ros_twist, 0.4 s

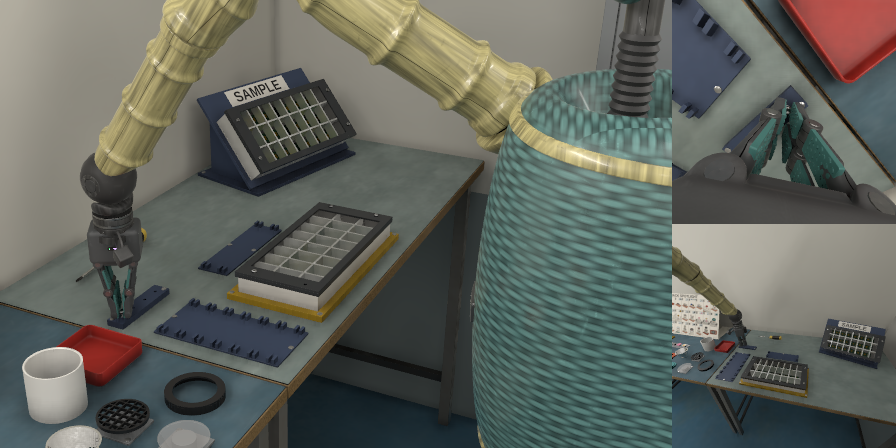R 787 -212 31, 1 -4 -100, 95 30 0, 8. Base. Camera 185 1009 790, 17 -89 -42, -98 -20 2

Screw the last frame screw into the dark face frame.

twist: {linear: {x: -0.003, y: -0.002, z: 0.097}, angular: {x: 0.00, y: 0.00, z: 0.04}}
gripper: {position: 0.000}
cmd_vel: {linear: {x: 0.000, y: 0.000}, angular: {z: 0.000}}
